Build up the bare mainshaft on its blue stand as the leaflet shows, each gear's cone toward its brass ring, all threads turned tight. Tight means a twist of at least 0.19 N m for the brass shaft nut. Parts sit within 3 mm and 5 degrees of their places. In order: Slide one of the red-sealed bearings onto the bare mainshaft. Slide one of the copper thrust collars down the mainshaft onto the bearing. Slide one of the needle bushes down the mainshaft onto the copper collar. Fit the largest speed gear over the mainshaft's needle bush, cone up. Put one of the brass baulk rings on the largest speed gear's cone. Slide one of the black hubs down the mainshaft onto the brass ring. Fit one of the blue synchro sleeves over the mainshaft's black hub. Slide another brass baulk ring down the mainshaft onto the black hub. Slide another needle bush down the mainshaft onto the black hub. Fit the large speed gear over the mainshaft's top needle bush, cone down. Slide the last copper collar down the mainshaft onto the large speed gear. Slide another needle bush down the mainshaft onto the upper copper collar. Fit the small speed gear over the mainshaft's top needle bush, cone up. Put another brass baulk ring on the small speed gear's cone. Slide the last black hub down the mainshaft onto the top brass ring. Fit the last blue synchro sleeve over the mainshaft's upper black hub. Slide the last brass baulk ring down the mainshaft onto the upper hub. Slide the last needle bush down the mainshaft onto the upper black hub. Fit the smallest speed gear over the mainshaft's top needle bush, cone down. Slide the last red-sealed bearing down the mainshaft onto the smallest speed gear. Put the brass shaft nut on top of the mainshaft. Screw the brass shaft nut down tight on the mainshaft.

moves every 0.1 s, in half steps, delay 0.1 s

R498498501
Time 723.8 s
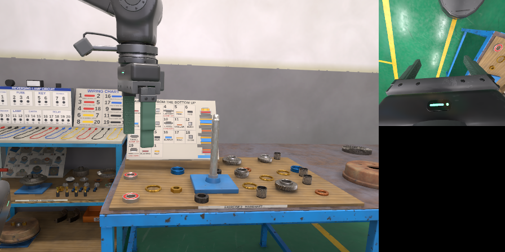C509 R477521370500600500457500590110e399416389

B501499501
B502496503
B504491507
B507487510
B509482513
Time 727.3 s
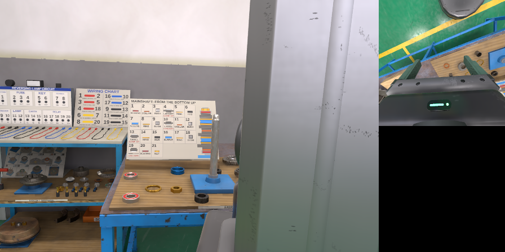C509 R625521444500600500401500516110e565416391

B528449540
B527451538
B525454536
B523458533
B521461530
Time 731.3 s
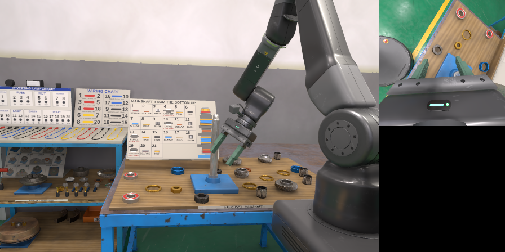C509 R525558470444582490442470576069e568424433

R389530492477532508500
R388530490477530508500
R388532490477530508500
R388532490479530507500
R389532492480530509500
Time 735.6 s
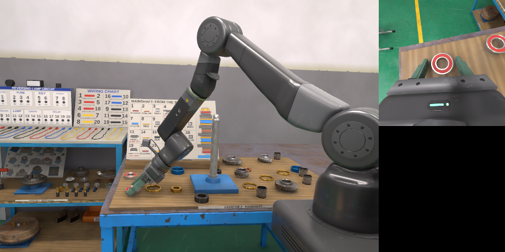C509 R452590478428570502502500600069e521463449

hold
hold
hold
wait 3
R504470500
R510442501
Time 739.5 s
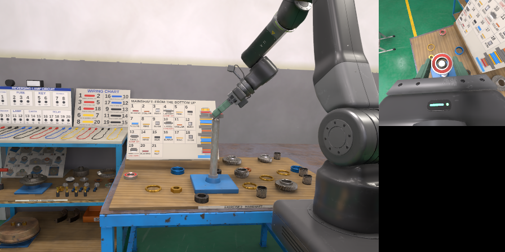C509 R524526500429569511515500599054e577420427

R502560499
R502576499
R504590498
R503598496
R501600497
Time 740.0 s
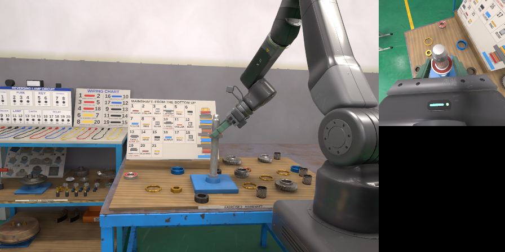C509 R524548500429569511515500599054e573428442

R501600497
R503598496
R504586498
R502572499
R502554499
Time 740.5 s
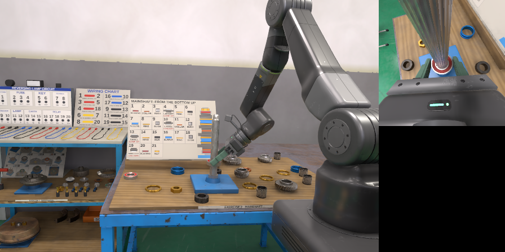C509 R524571500429569511515500599054e570440458

R501538497
R501522497
R501510497
R502504499
hold
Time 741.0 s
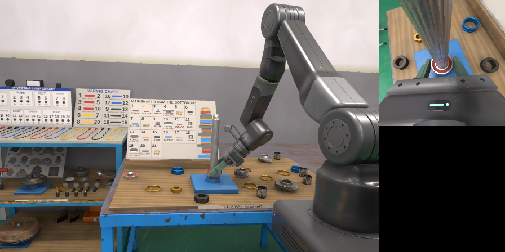C509 R524579500429569511516500599054e569448466

hold
R501500497500500500515
hold
hold
hold
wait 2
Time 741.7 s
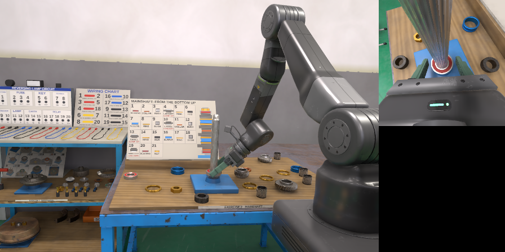C509 R524579500429569511516500599069e569448466

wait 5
R499498498
hold
hold
hold
R525488496
R550478496500502500491
R575470505
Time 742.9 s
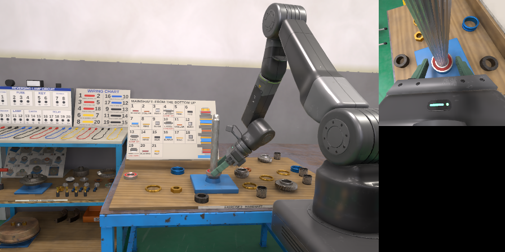C509 R529577500429569512516500599069e573446465

R586470520500504500500
R584478541500506500500
R573488563500506500500
R560498581499506498500
R550504589501506497500
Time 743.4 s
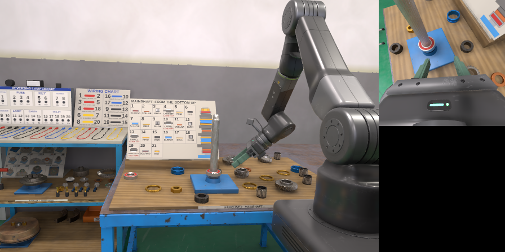C509 R549572513429569514521501598060e586446466

R545508592502506499500
R543508595502508499500
R543508593500508500500
R546508589500506500500
R546510580502506499500
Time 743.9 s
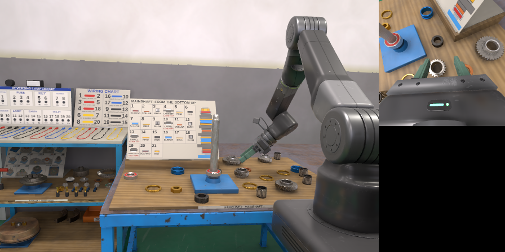C509 R561575538431570518526501597060e592456474

R543510567
R536512549
R529514532500502500500
R516510516
hold
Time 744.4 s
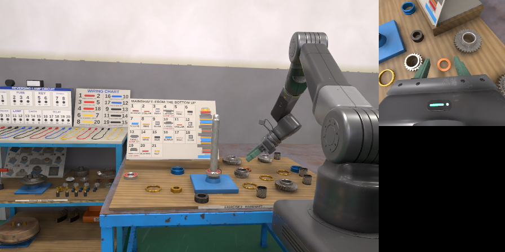C509 R570578550431570520528501596060e596464479

hold
hold
hold
R491518500
R485538501
R485548501
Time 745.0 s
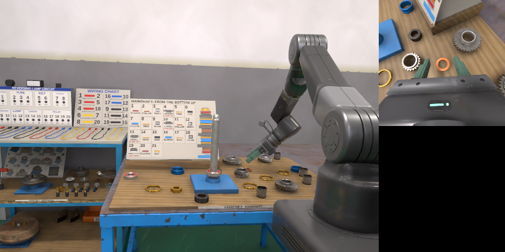C509 R569581550431570520528500596060e596465480

R489544501
R495534498
R497522499
R500508500
hold
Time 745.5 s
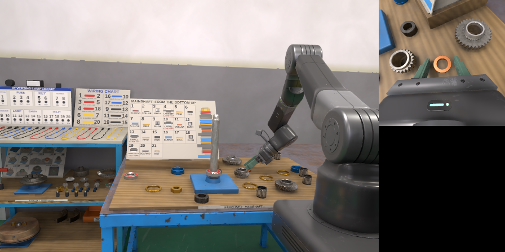C509 R567590551431570520528500596060e595473484

hold
R501498497503500501474
hold
R499498498500500500500
hold
hold
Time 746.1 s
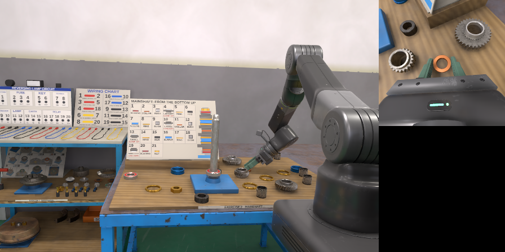C509 R567590551431570520528500596045e595473484

hold
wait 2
R497472495
R492442489
R484416479
R474406469
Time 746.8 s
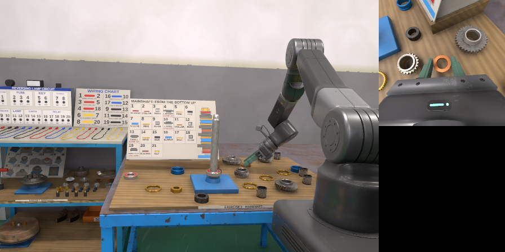C509 R565580549431570521528500596044e594465480

R468400463500500500500
R465402457
R464404454
R461406453
R457408450
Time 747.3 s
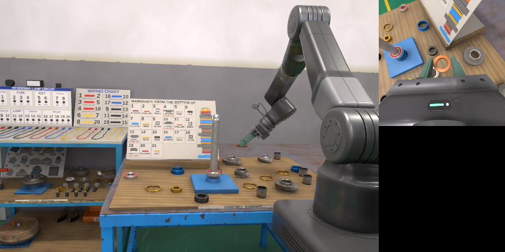C509 R556555538431570521529499596044e588443463

R456410449
R454412445
R455414442
R451418440
R448422437
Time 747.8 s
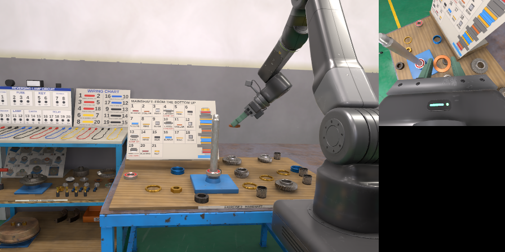C509 R544532524431570521529500596044e583427442

R446430434
R444438430
R441456429
R445474432
R456492444
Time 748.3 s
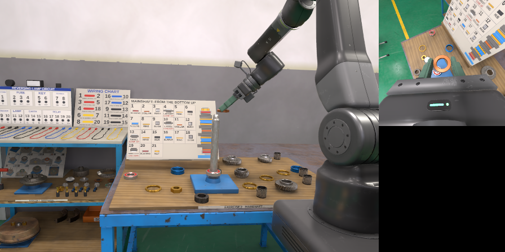C509 R529519506431570521529500596044e579418422

R468502458
R483504477
hold
hold
R500498500
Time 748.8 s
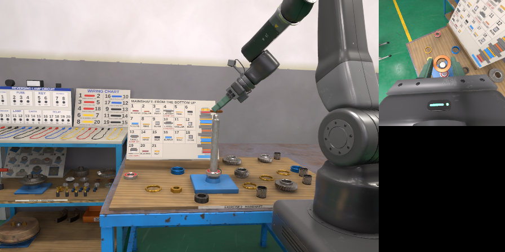C509 R525519500431570521528500596044e578417418

R499502498
R502516499
R504532498
R504542498
R502548499
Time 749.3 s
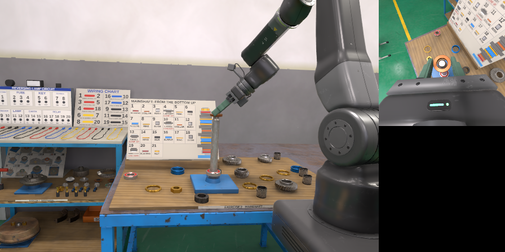C509 R525525500431570521528500596044e577418422

R502562499
R501576497
R501592497
R501602497
R502608499
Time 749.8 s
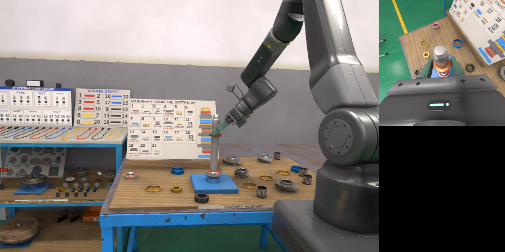C509 R525544500431570521528500596044e574423434

R502606499
R502596499
R501582497
R503564496
R503546496
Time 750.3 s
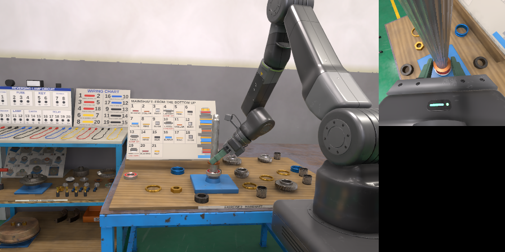C509 R525571500431570521528500596045e570441459

R502528499
R502514499
hold
R501500497
hold
hold
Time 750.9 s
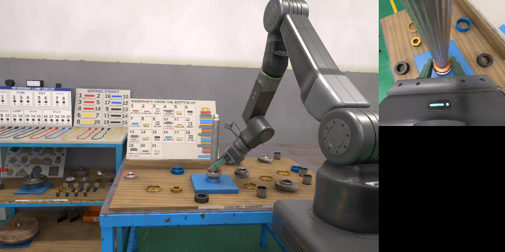C509 R525575500431569521528499596045e570444462

R501500497498500501515
hold
hold
hold
hold
hold
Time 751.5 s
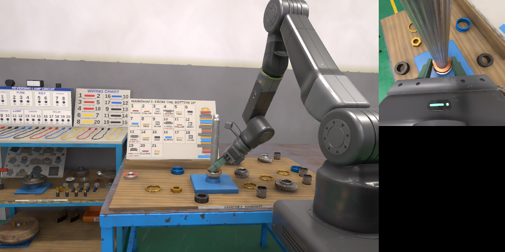C509 R525576500431569520528500596060e570444462

hold
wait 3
R522490490
R545482482
R569480472
R580486463500500500489
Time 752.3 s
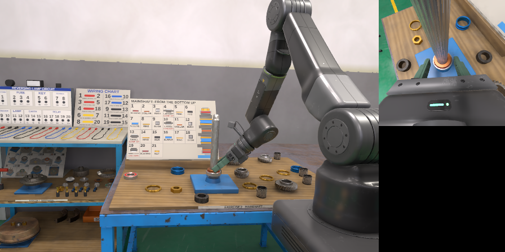C509 R529574499431569520529500596060e573442461

R587496455
R587504451
R586510449
R583512448
R576512452
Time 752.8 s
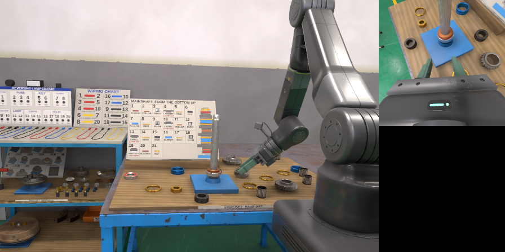C509 R554574486431569521529500596049e593440460

R567514459501500497500
R552518470
R536518478
R518512488
hold
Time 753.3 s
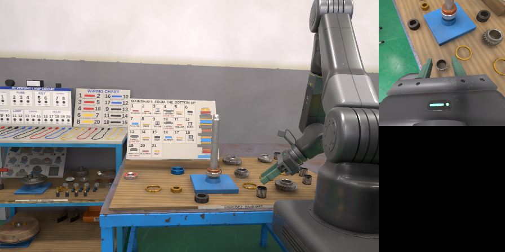C509 R568578478431570521529500596049e604443462

hold
hold
hold
R491514500
R485528501
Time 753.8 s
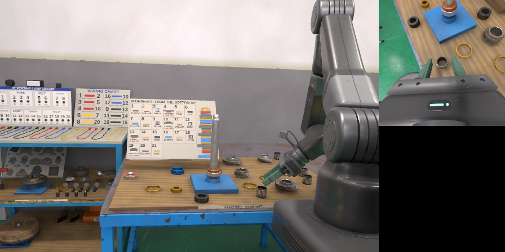C509 R568579478432570521529499596049e604444463

R485534501
R491530500
R496524500
R497514499
R499506498
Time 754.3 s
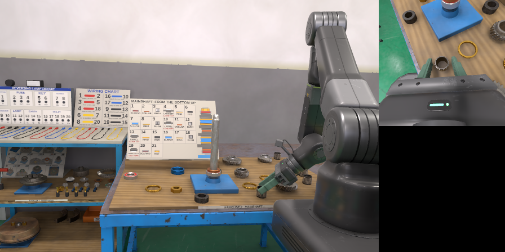C509 R565587478431570521529500596049e604451469

hold
hold
R499498498498500501474
hold
hold
hold
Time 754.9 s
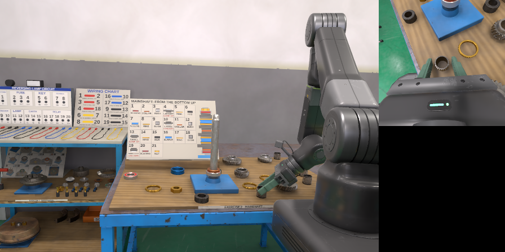C509 R565587478431570520529500596043e604451470

hold
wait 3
R499470498
R496440500
R490412503
R483398507
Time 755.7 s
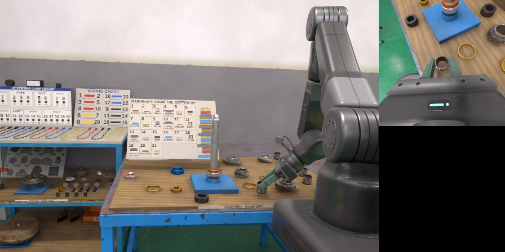C509 R565579479431570520529500596035e600441460

R476392511
R467394515
R460398522
R453400523
R450402525
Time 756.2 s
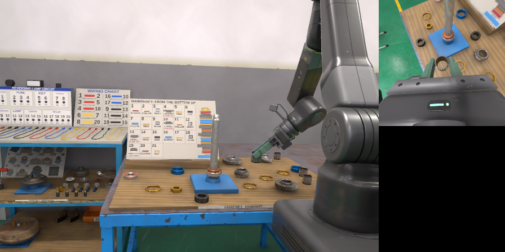C509 R558554482431570520529500596035e591424438

R449404528503500501500
R447406529
R445406528
R443408529
R439414531
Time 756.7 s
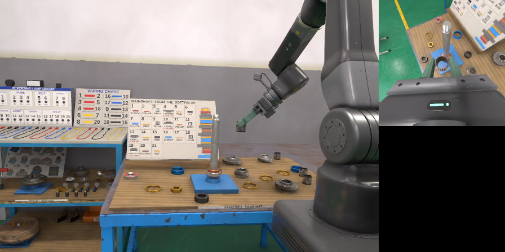C509 R543526491431570521529500596035e584415414

R435434535
R431458537
R440488532
R456506524
R476508511
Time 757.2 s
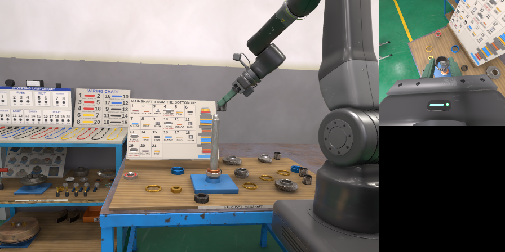C509 R526515499432570520528500596035e579416415

hold
hold
hold
R502500499
hold
